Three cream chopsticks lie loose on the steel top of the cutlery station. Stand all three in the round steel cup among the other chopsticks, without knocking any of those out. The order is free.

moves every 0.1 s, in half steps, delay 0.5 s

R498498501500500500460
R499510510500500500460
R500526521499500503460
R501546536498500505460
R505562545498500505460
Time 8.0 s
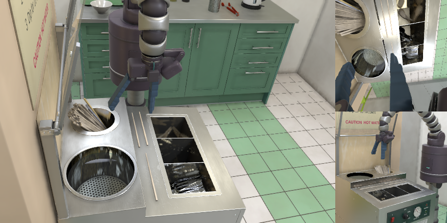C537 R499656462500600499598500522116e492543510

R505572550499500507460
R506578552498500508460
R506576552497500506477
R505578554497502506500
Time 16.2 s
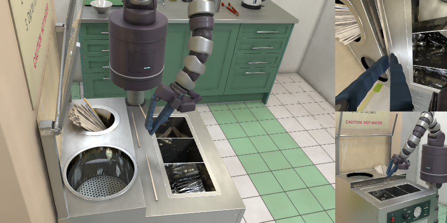C537 R500694476451582470583554513005e537579530

R434438479479520503500
R423432481473524506500e492474514
R420426483471526505500
R423428485471526505500
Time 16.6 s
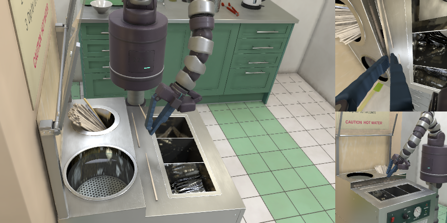C537 R500693475451581470583555512005e538579531

R422436491471526505500e491488509
R422442495472526507500e491488505
R427446499473526506500e492494507
R430448502472524504500e493496508
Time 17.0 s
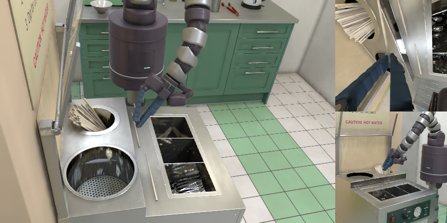C537 R486680471445576464583555490005e535573533

R422436500470528508500e488496500
R420432501470532508500
R430448509471528505500
R438458520472524507500
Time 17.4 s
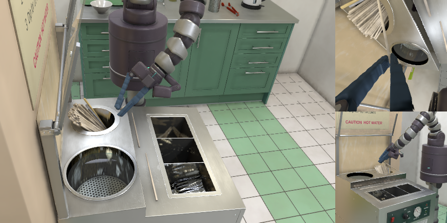C537 R470667469436567461577552463005e532569534

R440460524473524506500
R442462527472526504500
R444466531472526504500
R446468534472526504500
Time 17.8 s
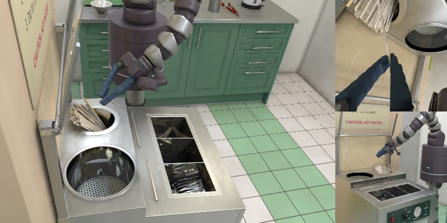C537 R454657471427557462566543438005e529567535

R451476536472526504500
R458490539474526503500e492496468
R473524542479522503500e494508456
R487556543481518503500e502540467
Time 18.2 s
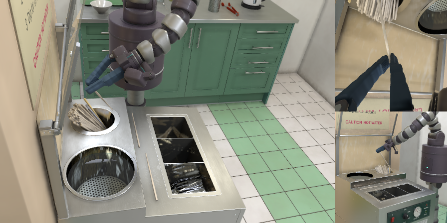C537 R442648476419547465551529419005e529570539

R499572539486514503500e507564480
R504578537488512500500e505564479
R504574532492510498500e499554478
R503566526495508498500
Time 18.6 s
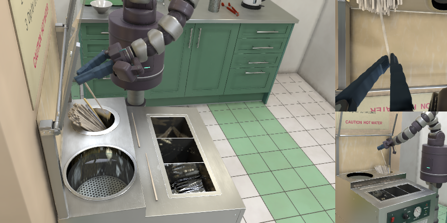C537 R432646484412539472535512407005e528572538

R502556517
R502546508
R503538505499500498500e495524482
R503528501499500498514
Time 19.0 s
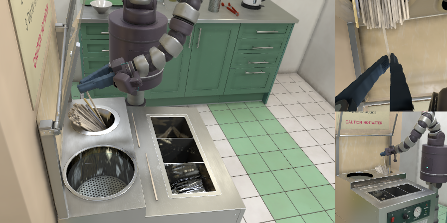C537 R432661492409534477525502403005e529585533

R500516500
hold
hold
hold
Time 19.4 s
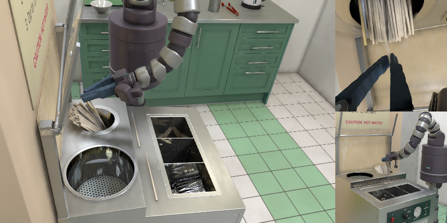C537 R434673495408534479522500403005e528595530

hold
R515488506507492496500
R531480506514484492480
R544478505519478489500
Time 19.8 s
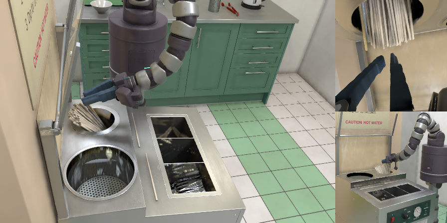C537 R434677495408534479522500402020e527597528

R548486503523476487500
R551500501525476486500
R549508498525476486500
R548516496525476486500
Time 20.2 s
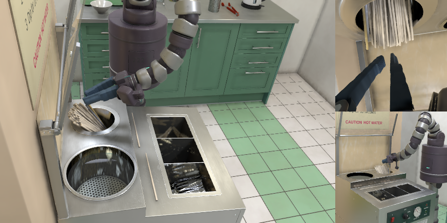C537 R437675496410537476527503404019e529596530

R547516499524478489500
R549516498523476487500
R548514496525476486500
R548516496525476486500
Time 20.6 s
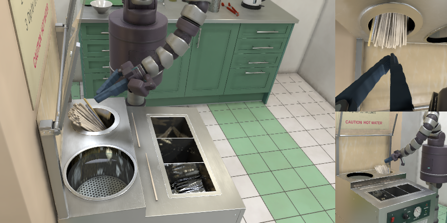C537 R448674496419549467545515412000e538588540

R545518498525476486500
R547518499524474485500
R546514500524476485500
R547516502525476486500
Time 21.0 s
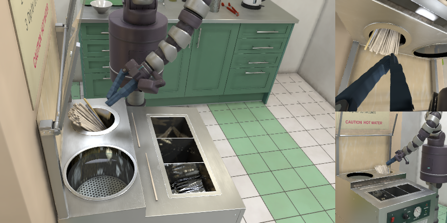C537 R459678495431562462562525426000e540582545

R546516500525474486500
R546516500525476486500
R548516501525476486500
R546518500522474486500
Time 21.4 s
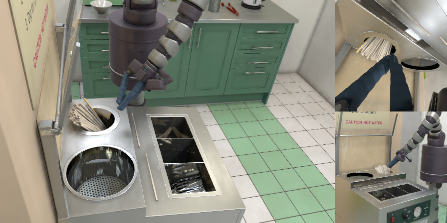C537 R470682494444574463577530444000e538575545

R543520499524474485500
R536524499524474485500
R527530499524474485500
R514538501523474487500
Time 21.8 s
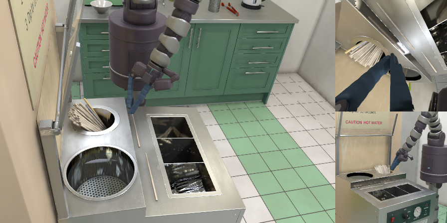C537 R481686494458585469589531466000e531566538

R504542500522474486500
R494546497522474486500e401540457
R483548498522476486500
R483542498517478489500
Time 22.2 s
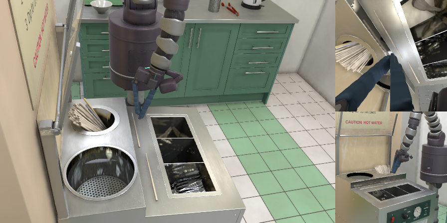C537 R490691494473593478596526489000e516560526

R484530500512484493500
R495514498505490497500
Re507498492
Re514492492
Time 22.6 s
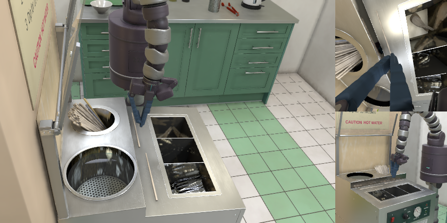C537 R490701494485598491598516511000e493566515

hold
hold
hold
hold
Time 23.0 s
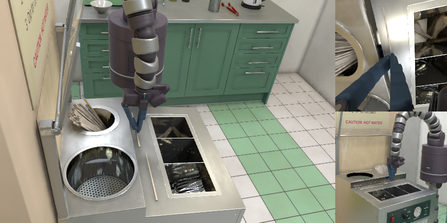C537 R487707493490600498597510522000e480574512

R494514501
R492530502
R495522496
R499504487499500498500
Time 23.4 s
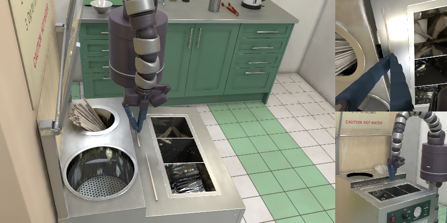C537 R487707493490599498597510522000e482574511

R502506478
R503506476
R503506476
R504506477
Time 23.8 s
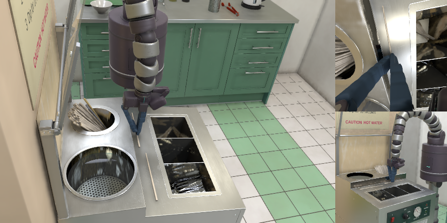C537 R487711493490599498597511522000e483577510

R503500485
R500494491499500503500
R498482488497500511500
R497472481495500521500
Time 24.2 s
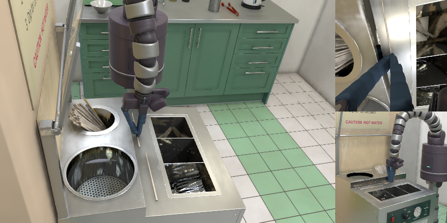C537 R487711490491600498597510522000e483577510

R495476475495500528500
R492486470493500533500
R494490464491500537500
R493492467491500537500
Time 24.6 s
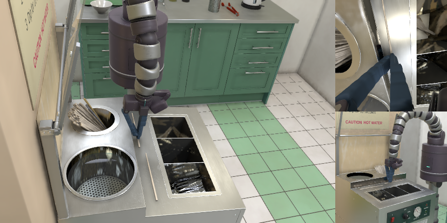C537 R488710487489599497597512522000e485578509

R494490469492500534500
R494490473491500530500
R497494486495498519500
hold
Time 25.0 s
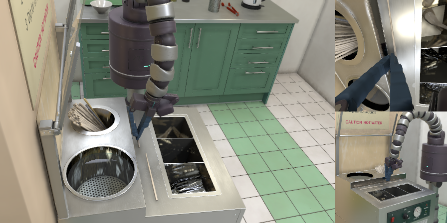C537 R487706481469595493592532521000e500577508

R497496499
hold
R497498504499500498500
R498500517500500488500
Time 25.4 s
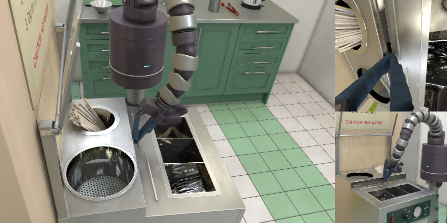C537 R486705475448585489583553519000e520584508

R498502533505500477500
R497502545509500470500
R500502546508500466500
R500504550508502466500e395468503
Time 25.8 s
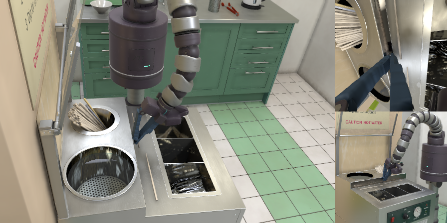C537 R486705474447584488582555519000e522586509

R503502546508502466500e388476507
R515504544510500465500e395490512
R517506539509500467500
R506516527506500478500
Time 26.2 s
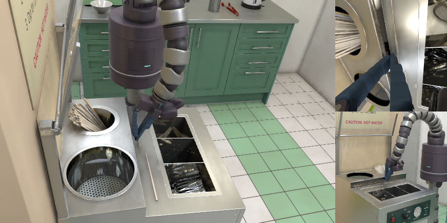C537 R486706481461592491589540521000e512580509

R498528513503500489500
R501520497
R502506487
R505506481
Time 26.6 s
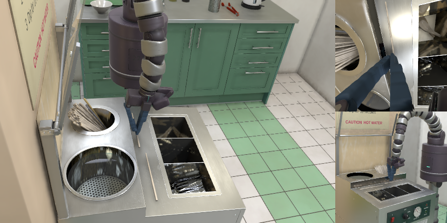C537 R487707491483599496596517522000e490574510

R505506477
R504506475
R503506476
R504506477
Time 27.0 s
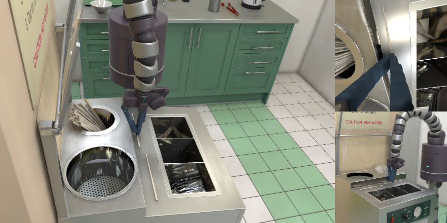C537 R487711493490599497597510522000e482577511

R503506480500500500500
R501502486
R499496494499500503500
R496484493497500511500
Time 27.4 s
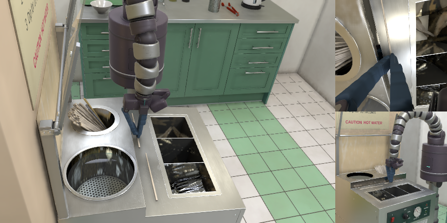C537 R488711489491600498597510522000e483578510

R495472487495500521500
R493476479495500528500
R493486474493500533500
R492492473491500537500
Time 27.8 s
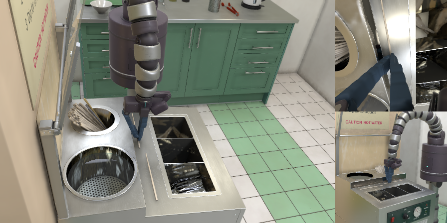C537 R489711485491600498597510522000e485579509

R492490473491500537500
R494490473491500533500
R493492479491500530500
R496494489495498519500
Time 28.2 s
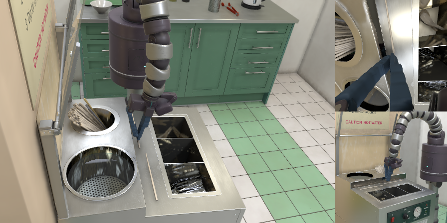C537 R488707481475597494594526521000e495577509

hold
hold
hold
R498500517502500487500
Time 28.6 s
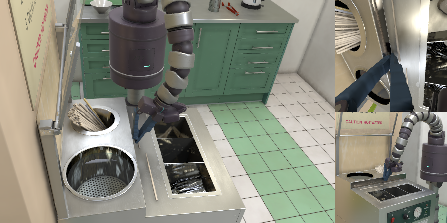C537 R486706476452587490585549519000e516583508

R500502532505500477500
R498502542509502470500
R501504543508502466500
R499502544508500466500
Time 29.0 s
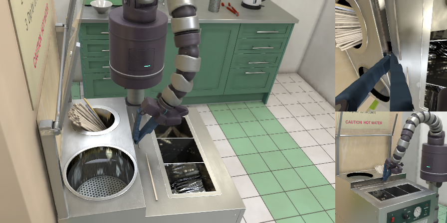C537 R486705474447584488582555519000e522586509

R502502545508500466500e392476507
R500504546508502466500e384486514
R503506542508502468500e391496517
R501516527506500478500e433510507
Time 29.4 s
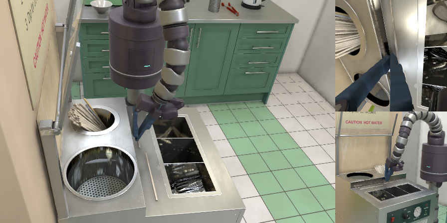C537 R487706481461592491589540520000e512580509

R497530511e477526499
R500520496
R504506486
R505506479
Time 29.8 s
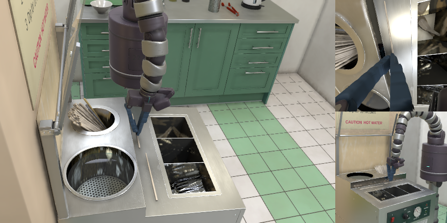C537 R487707490484599496596517521000e490575510

R505506477
R504506477
R503508476500500500500
R503508476
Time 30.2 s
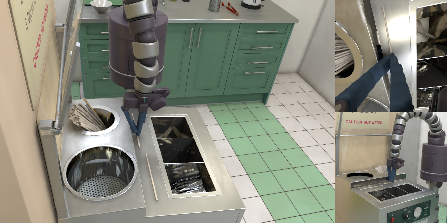C537 R487711492490599498597510522000e482578511

R503506480
R501502490
R500496496499500503500
R498484492497500511500
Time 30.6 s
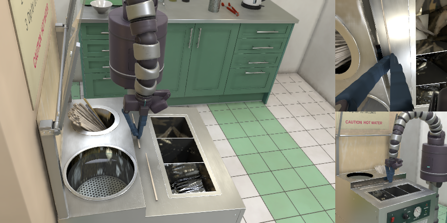C537 R488711487491600498597510522000e484579510

R495472487495500521500
R494476481495500528500
R492488477493500533500
R489492476493500536500
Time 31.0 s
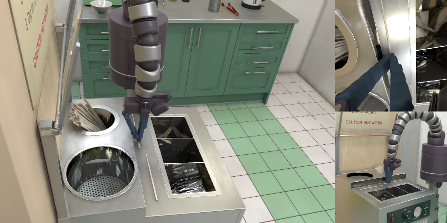C537 R489711483490600498597510522000e486579509

R492490473491500537500
R492490473492500534500
R491492480491500530500
R496494489494500517500
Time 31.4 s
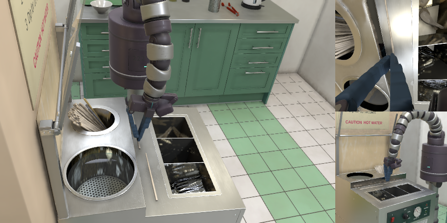C537 R488707480475597495594526521000e496577509

R498496496
hold
hold
R497498504
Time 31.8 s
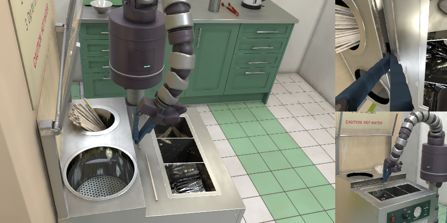C537 R487706474452587490585549519000e516584508

hold
R496502509
R493510524
R489518526
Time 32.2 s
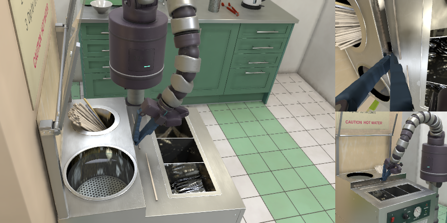C537 R487705473447584488582554518000e522587509

R492522514
R493520504500500500500
hold
hold
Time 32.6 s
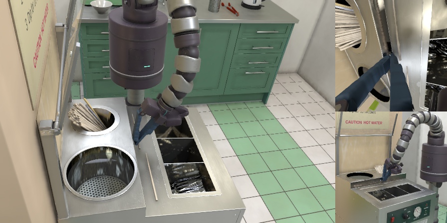C537 R486706474447584488582554518000e522587509

hold
R500500500502498495500
R503500501504496486500
R508502502506494478500
